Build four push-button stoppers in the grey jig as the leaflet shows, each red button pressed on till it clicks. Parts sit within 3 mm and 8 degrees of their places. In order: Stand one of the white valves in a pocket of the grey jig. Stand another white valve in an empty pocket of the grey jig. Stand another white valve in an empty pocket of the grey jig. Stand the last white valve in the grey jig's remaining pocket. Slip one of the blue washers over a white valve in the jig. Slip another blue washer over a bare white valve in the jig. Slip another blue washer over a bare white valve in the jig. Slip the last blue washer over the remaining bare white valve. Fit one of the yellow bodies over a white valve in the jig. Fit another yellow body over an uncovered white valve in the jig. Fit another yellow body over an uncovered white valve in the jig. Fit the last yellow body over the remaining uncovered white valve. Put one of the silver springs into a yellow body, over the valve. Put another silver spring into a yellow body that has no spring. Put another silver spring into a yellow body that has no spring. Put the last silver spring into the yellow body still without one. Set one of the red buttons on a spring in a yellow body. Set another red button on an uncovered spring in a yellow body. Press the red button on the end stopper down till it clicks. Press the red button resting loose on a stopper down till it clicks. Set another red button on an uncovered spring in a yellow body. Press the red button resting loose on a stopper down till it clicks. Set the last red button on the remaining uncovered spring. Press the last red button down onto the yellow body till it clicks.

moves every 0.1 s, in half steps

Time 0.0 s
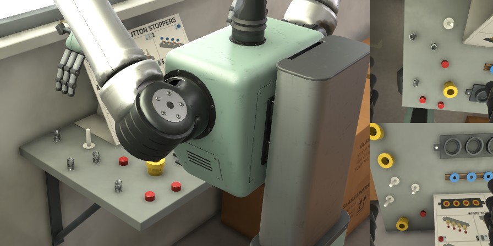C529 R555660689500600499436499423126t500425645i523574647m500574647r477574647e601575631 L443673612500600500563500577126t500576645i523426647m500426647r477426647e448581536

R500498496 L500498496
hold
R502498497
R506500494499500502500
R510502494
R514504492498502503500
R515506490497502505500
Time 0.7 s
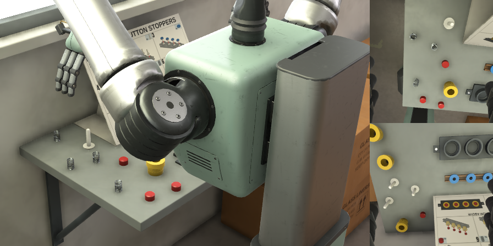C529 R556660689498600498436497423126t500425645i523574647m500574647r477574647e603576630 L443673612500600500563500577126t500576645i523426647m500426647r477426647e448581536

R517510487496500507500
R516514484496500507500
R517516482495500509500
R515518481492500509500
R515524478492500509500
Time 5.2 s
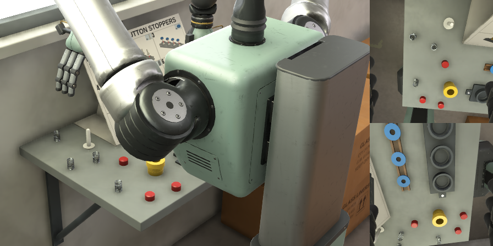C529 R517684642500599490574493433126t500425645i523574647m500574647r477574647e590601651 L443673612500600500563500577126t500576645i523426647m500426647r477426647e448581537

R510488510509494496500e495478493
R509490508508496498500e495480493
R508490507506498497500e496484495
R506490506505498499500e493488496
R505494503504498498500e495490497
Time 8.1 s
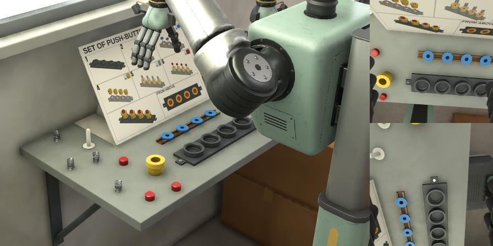C529 R568681688502600497575496434126t500425645i523574647m500574647r477574647e636595686 L490673657500600500566500575126t500576645i523426647m500426647r477426647e490581579

B494445495
B495450496
B495457497
B496463497
B497472497
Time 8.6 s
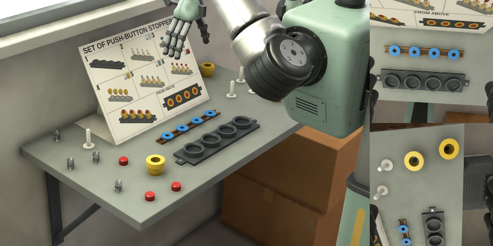C529 R588681705502600497574496433126t500425645i523574647m500574647r477574647e657595703 L510673675500600500567500574126t500576645i523426647m500426647r477426647e510581598

B498480498
B499489499
hold
hold
hold
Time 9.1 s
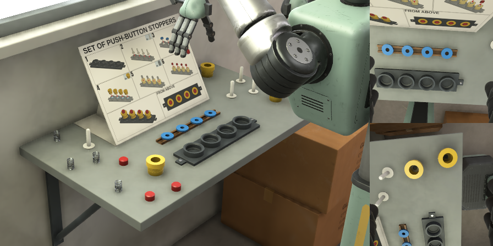C529 R591681707503600498574496433126t500425645i523574647m500574647r477574647e661595707 L513673678500600500567500574126t500576645i523426647m500426647r477426647e514581602

hold
hold
hold
hold
hold
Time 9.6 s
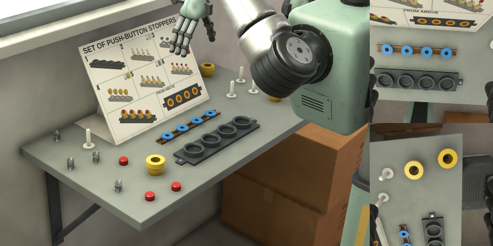C529 R591681708502600497574496433126t500425645i523574647m500574647r477574647e662595707 L513673678500600500567500574126t500576645i523426647m500426647r477426647e514581602

R478512501t500501500i500499500m500499500r500499500 L485502482501492498500t500498500i500502500m500502500r500502500
R457528507t500505500i500495500m500495500r500495500 L472506468499482497500t500495500i500505500m500505500r500505500
R435542513t500508500i500492500m500492500r500492500 L457512454500472496500t500492500i500508500m500508500r500508500
R423550518t500510500i500490500m500490500r500490500 L449514448501466494500t500490500i500509500m500509500r500509500
R416554518t500510500i500490500m500490500r500490500 L445514443501464494500t500490500i500510500m500510500r500510500
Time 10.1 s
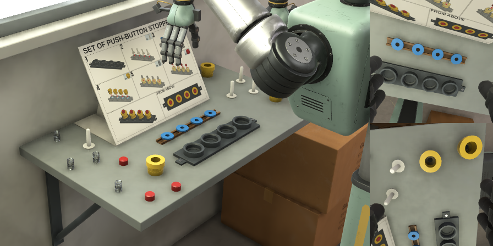C529 R576692712503600497574496433112t500434646i523564647m500564647r477564647e646595710 L503676668503600501549497587113t500566645i523436647m500436647r477436647e504582594

R417554519t500508500i500490500m500490500r500490500 L448514442500466493500t500491500i500510500m500510500r500510500
R420556519t500507499i500490499m500490499r500490499e410532513 L451512442500466493500t500493500i500511500m500511500r500511500
R420554519t500506499i500489499m500489499r500489499e412540509 L450512443499464495500t500494500i500511500m500511500r500511500
R423552518t500506500i500489500m500489500r500489500e415548507 L450514443499464495500t500494500i500511500m500511500r500511500
R430546517t500507499i500489500m500489500r500489500e423546502 L448516442501466494500t500493500i500511500m500511500r500511500
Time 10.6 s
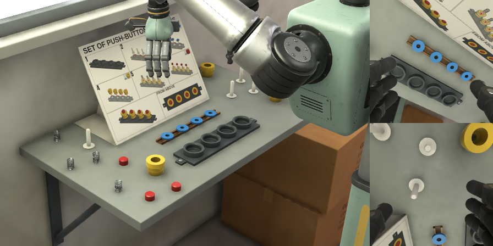C529 R554707717503600497574496433087t500443645i523548646m500548646r477548646e622603713 L489680653509600503517495598087t500556646i523452647m500452647r477452647e490586579

R447534511t500508499i500489500m500489500r500489500e441536498 L447514444501466494500t500492499i500511500m500511500r500511500
R466520506502498501500t500509500i500488500m500488500r500488500 L446514441499464495500t500491499i500512500m500512500r500512500
R487508502t500510500i500488500m500488500r500488500 L450514443499466495500t500491500i500512500m500512500r500512500
Rt500510500i500488500m500488500r500488500 L450514443499466495500t500490500i500512500m500512500r500512500
R501498498t500510500i500488500m500488500r500488500 L449514445499464495500t500490500i500512500m500512500r500512500
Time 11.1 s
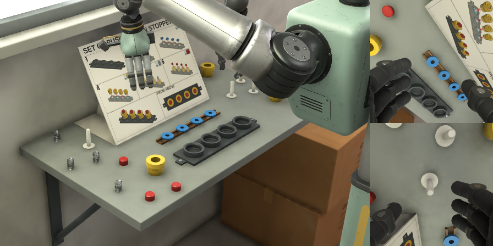C529 R547712719503600498575496434057t500456645i523530647m500530647r477530647e613608712 L474685638513599506483496598058t500544645i523469647m500469647r477469647e481592563

Rt500510500i500488500m500488500r500488500 L449514445501464494500t500490500i500512500m500512500r500512500
Rt500511500i500495500m500495500r500495500 L447514444501466494500t500490500i500506500m500506500r500506500
Rt500512500i500495500m500495500r500495500 L447514444499466495500t500489500i500505500m500505500r500505500
Rt500512500 L448516447499464495500t500488500e490518462
Rt500512500 L446520450501464494500t500487500e487530463
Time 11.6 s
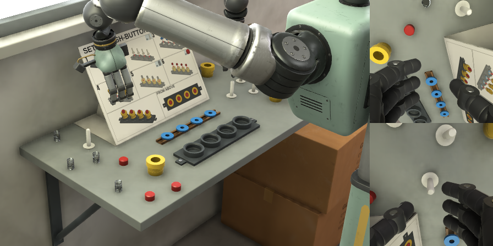C529 R547712719503600498575497434032t500471645i523521647m500521647r477521647e613608712 L459690623516598512451498587033t500530645i523479647m500479647r477479647e476598548

Rt500502500i500498500m500498500r500498500 L441528459501466494500t500498499i500502499m500502499r500502499e484544472
Rt500501500i500499500m500499500r500499500 L435540472500466496500t500495498i500504499m500504499r500504499
Rt500502500 L435550497499466495500t500497500i500501500m500501500r500501500
L441558522499466495500t500497500
Rt500507498i500497499m500497499r500497499 L450560543500466496500t500494499i500502500m500502500r500502500
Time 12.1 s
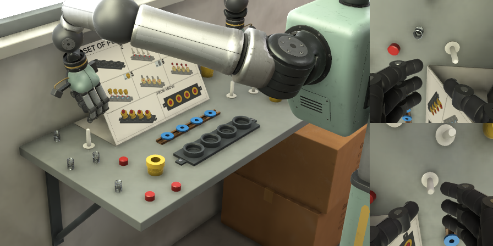C529 R547712719503600498575497433026t500476645i523520646m500520646r477520646e613608712 L442703621518597517425502566025t500524645i523481647m500481647r477481647e472609548

Rt500502500i500501500m500501500r500501500 L460556549500470496500t500499500i500499500m500499500r500499500
Rt500502500i500499500m500499500r500499500 L472542537501478498500t500499500
Ri500501501m500501501r500501501 L483526525500484500500t500500501
L494508510
Ri500501500m500501500r500501500 L501500503502498501500
